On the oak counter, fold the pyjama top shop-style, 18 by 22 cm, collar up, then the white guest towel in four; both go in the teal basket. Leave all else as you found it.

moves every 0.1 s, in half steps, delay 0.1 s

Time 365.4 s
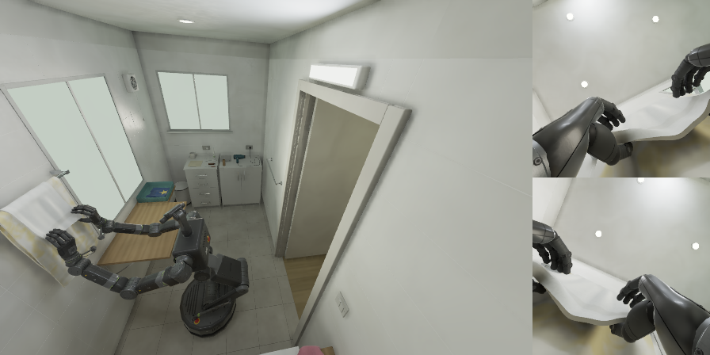C533 R224707444432440458562422512038t515522624i521574626m504575625r487574622l472576609e291801498 L231707407422439515438578489038t515478624i521425626m504425625r488426622l472424609e311806390

Rt500500501i500499499m500498500r500499500l501500500 Lt500499501m500503500r500501500l501500500
Rt500501500i500498500m500499500r500498500l500498500 Lt500497500i500503500m500502500r500502500l500503500
Rt501508499i500495500m500498500r500497500l500497500 Lt501489497i500507498m500504499r500503500l500504500
Rt500501500i500498500m500496500r500499500l500499500 L502500502t500499500i500502500m500504500r500501500l500501500
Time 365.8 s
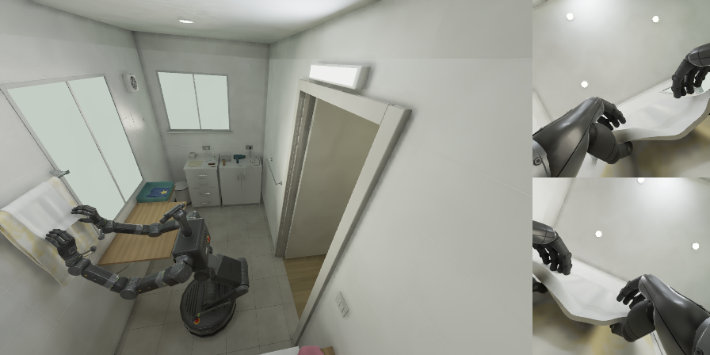C533 R224708444432440458562422511034t515523624i521571625m504574625r487570622l473573609e292801498 L231707407422439515438578489034t515477624i521429626m504427625r488430622l473427609e311806390

R504500502t500506499i500498499m500498500r500498500l500498500 Lt500496500i500503500m500501500r500503500l500502500
Rt501513497i500494498m500496499r500497500l500497500 Lt499505502i500498501m500501501r500498500l500498500
Rt500497500i500501500m500499500r500501500l500501500 L504498500t500499500i500501500r500503500l500503500
R502496500t499495501i500503501m500501500r500501500l501500500 Lt500495499i500503500m500503500r500504500l500504500
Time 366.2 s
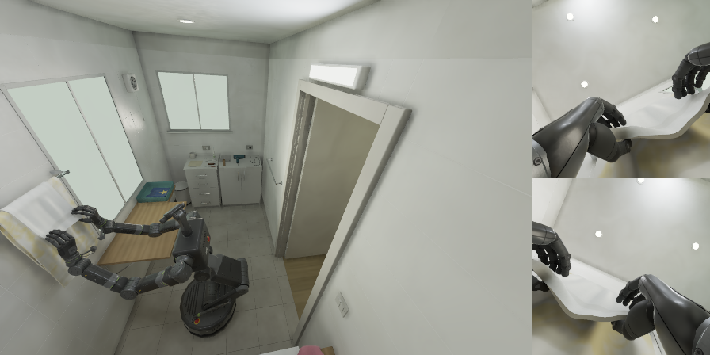C533 R225708444432440458562422512022t516532623i521566624m504570625r487567622l472569609e292801498 L231708408422439515438577489026t515472624i521432625m504430625r488432622l472430609e311806390

Rt499493502r500499500l500499500 Lt501490498i500506499m500504499r500505500l500505500
R504498500t500506499i500498500m500499500r500497500l500497500 Lt500502501i500501500m500502500r500499500l500499500
Rt501515496i500493498m500496499 Lt500501500i500501500m500501500r500502500l500503500
Rt502520494i500490498m500494499 Lt500499500i500501500m500501500r500503500
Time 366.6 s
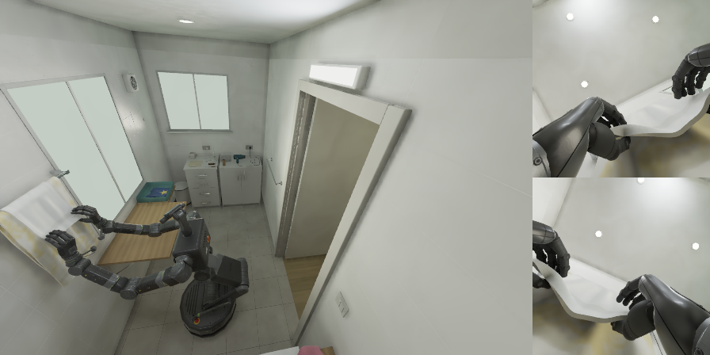C533 R225708444432440458562422512026t515529624i521568625m504571625r487566622l472568609e292801498 L231708408422439515438578489017t516467623i521436625m504433625r488436622l472433609e311806390

Rt501512496m500496499r500499500l500499500 Lt499504500i500498500m500501500r500498500l500498500
Rt500503500i500498500m500498500r500498500l500498500 Lt499502501i500499500r500498500l500498500
Rt500503500i499497500m500498500r500497500l500497500 Lt500501500i500500501r500501500l500501500
Rt500502500i499498500 L504498500t500493499i500504500m500501500r500504500l500504500
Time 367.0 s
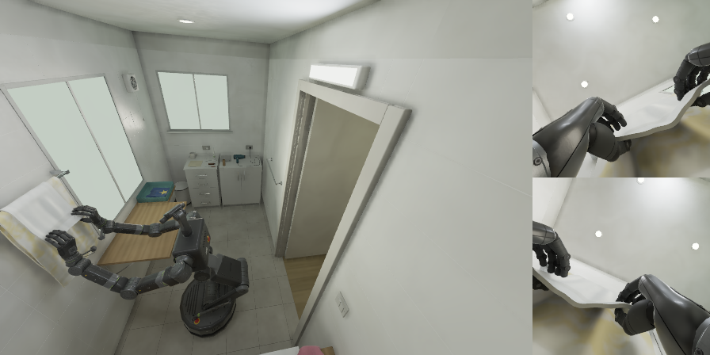C533 R225708444432440458562422512004t516544620i521561624m504565624r487565622l472566609e292801498 L231708408422439515438578489022t515471624i521434625m504434625r488435622l472433609e311806390

R504500500t501509496i500493498m500496499r500497500l500497500 L504500500t500497500m500504500r500502500l500502500
Rt501509497i500493498r500497500 Lt500493498i500504498m500503499r500503500l500503500
Rt501506498i500494498l500498500 Lt500502501i500501500m500502500r500499500l500499500
Rt500505499m500499501 Lt500498500i500501500r500503500l501503500
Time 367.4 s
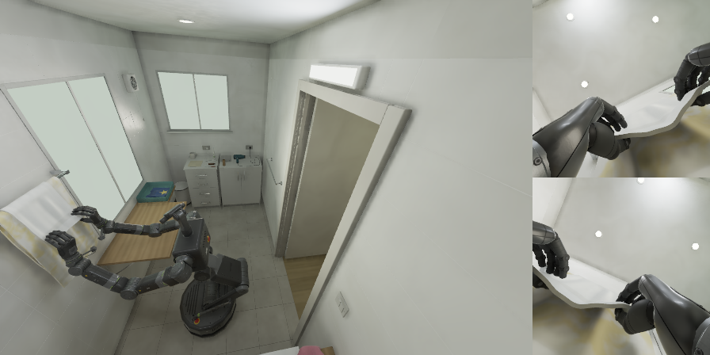C533 R225708444432440458562422511001t517545620i521560624m504562623r487561622l472563609e292801498 L231708407422440515438578489013t515466624i521439625m504437625r488438622l472437609e311806390

Rt501511495i499491497m500497500r500499500l500498500 Lt501490497i500506499m500503499r500503500
R504500502i499490497r500499500 Lt500499500i500502500m500504500r500501500l500501500
Rm500497499r500498500 Lt501493498i500503499m500502499r500502500l500502500
Rt501510496i500490497 Lt501486495i499507498m500504499r500502500l500502500
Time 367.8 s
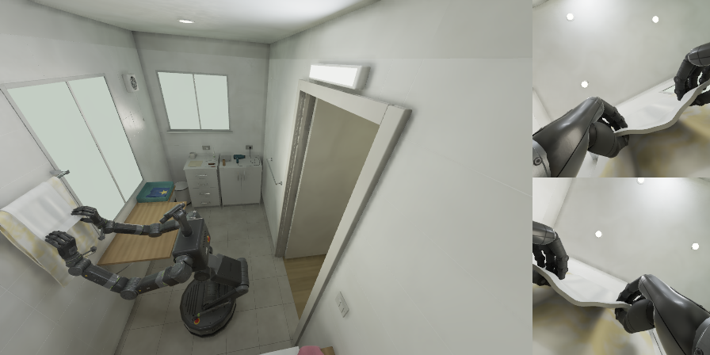C533 R225708444433440458562422512000t516546620i520561624m504560624r487559622l472561609e292802498 L231708407422439515438577489004t516460622i521443624m504439624r488441622l473439609e311806390

Rt501509497l500499500 Lt502482493i499509497m500504498r500503500l500503500
Rt502517492i500486495m500496498r500499500 L504500500t502479490i499512495m500506498
Li500513495r500502500l500502500
Rt502519490i499484494m500495498r500499500l501499500 Lt503479489i500514494m500505498r500502500l500502500
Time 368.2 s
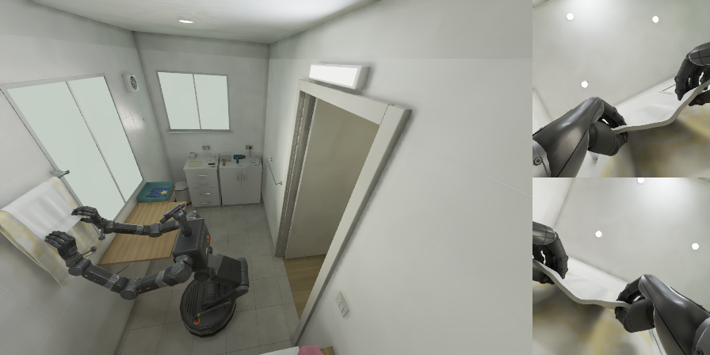C533 R225709444432440458562422512000t516546621i521561625m504559624r487558622l472560609e292802498 L231708407422439515438577489000t515456621i520442624m504443623r488443622l472442609e311806390

R504500500t502519490 Li500515494
L502500502498500498500t503479489m501506498
Rt502520490i500483494m501495499r500499500l500499500 Lr500501500l500501500
L504498500500500500500t503478489
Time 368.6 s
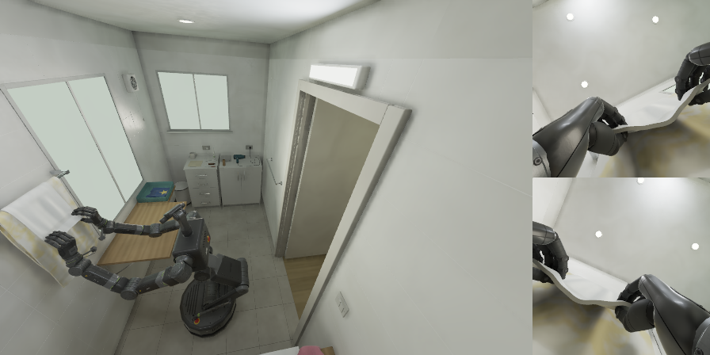C533 R225709444432440458562422511000t516547621i520561625m504559623r487557622l473559609e292802498 L231708408422440515438578488000t516455621i522442624m504444623r488445622l472443609e311807390

Rm501494498 Li498516494r500501500
Rt502521489i499482494r500499500l500499500 Lm500506498l500501500
Lr500501500
Rr500499500l500499500 Lt503477488
Ri499482493m500493498r500499500l500499500 Li499517493m500506497r500501500
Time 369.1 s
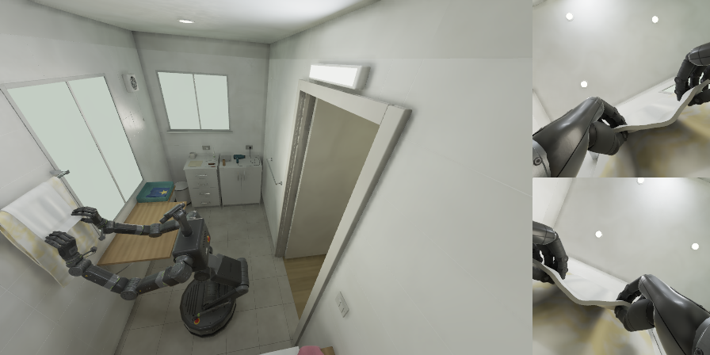C533 R225709444432440458562422512000t517546621i522560626m505558624r487555622l472557609e292802498 L231709407421440515438578488000t516455622i521443625m504444624r488447622l472445609e311807390

Rr500499500
Rt502522488r500499500 Ll500501500
Ri498482493r500499500l500499500
hold
hold
Rt502523488
hold
Rm500493497
Ri498481493r500499500
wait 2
Ri500481492l500499500
hold
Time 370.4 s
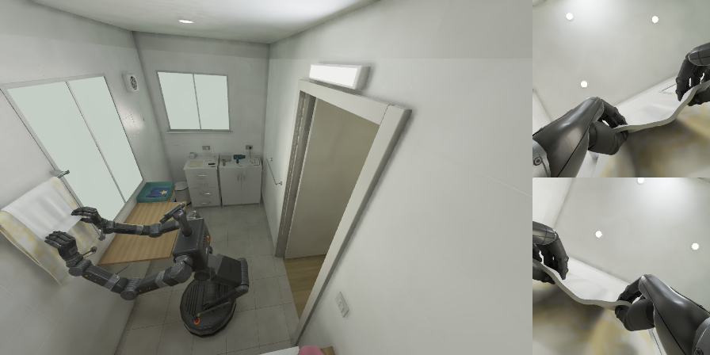C533 R225709444432440458562422512000t516546622i520560626m504557625r487553622l472556609e292802498 L231709407421440515438578488000t517455622i522443625m503444624r488447622l472446609e311807390

R508496502500500498500t503524488 L508498502
R512496502 L512496502500500498500
R514494503500500498500 L514496503
R514496503500500496500i499480492 L516496503500500498500
R516496505t503523487 L516496505500500498500
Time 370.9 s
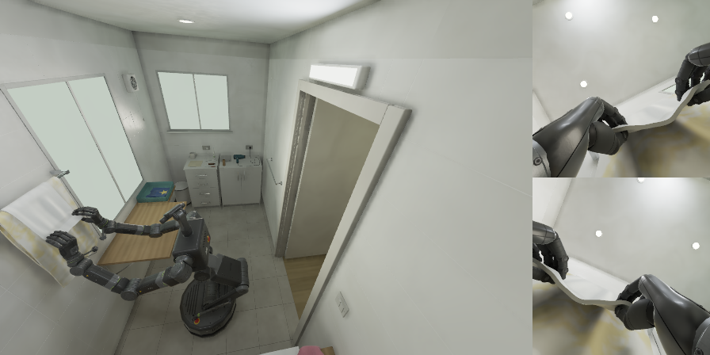C533 R226708444432441458561422511000t516547622i521560626m504558625r487553622l472555609e292803499 L233708408421441515439578488000t517455622i522443625m503445624r488447622l472446609e312808389

R516496505500500498500 L514494505500500498500
R514494505502500498500m500492496r500499500 L514494503500500498500
R514494503 L514496503500500496500
R514494503500500498500 L516494503
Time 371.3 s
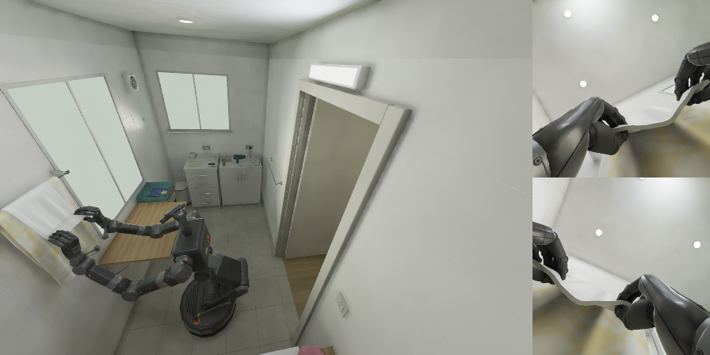C533 R229708445430442457559420511000t516547622i521560626m504558625r487553622l472555609e293806499 L235708408420442515440579489000t517455622i522443625m503445624r488447622l472446609e312809389

R514494503500500498500 L516494503502500498500
R514494503500500496500 L516494503502500498500
R514494505 L514496505
R514494503500500498500 L514494503500500498500
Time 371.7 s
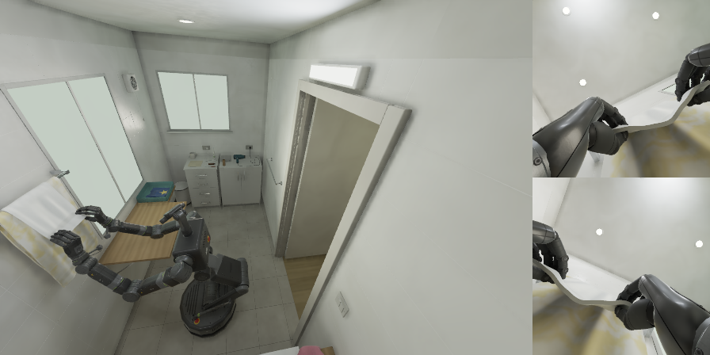C533 R231707445429444457558419510000t516547622i521560626m504557625r487552622l472555609e294807499 L238707409419444515442581489000t517455622i522443625m503445624r488447622l472446609e313811389

R514494503500500498500 L514494503
R514492503500500498500 L514492503500500498500
R514492503500500498500 L514494503500500496500
R514492503500500498500 L514494503
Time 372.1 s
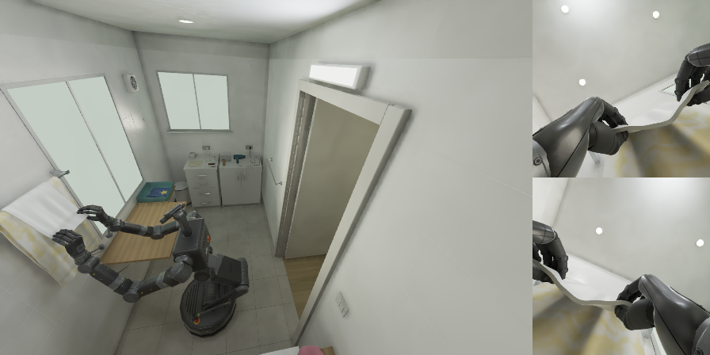C533 R233706445428445457556418510000t516547622i521560626m504557625r487552622l472555609e294808499 L240706409418445515443582489000t517455622i522443625m503445624r488447622l472446609e313812389

R514494503500500496500 L514494503
R514494503 L514494505500500498500
R514492503500500498500 L514494505
R514492503500500498500 L514492503502500498500
